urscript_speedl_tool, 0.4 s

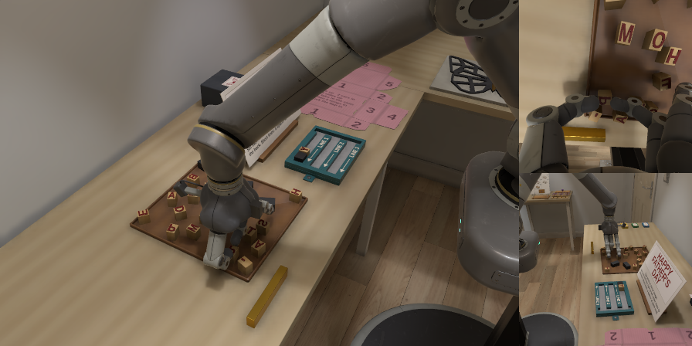R -52 667 589, 2 100 6, 39 -6 92, 16, tips 0 -22 158, 30 119 162, 0 18 160, -30 120 161. Camera 697, 0 63 78, 100 0 0

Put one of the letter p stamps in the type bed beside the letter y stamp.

speedl(in_tool([0.000, 0.001, -0.018, 0.00, 0.00, 0.00]), a=5)
rq_move(252)
set_thumb([0.000, 0.000, 0.000])
set_index([0.000, -0.013, 0.008])
set_middle([0.000, 0.000, 0.000])
set_ring([0.000, -0.010, 0.008])
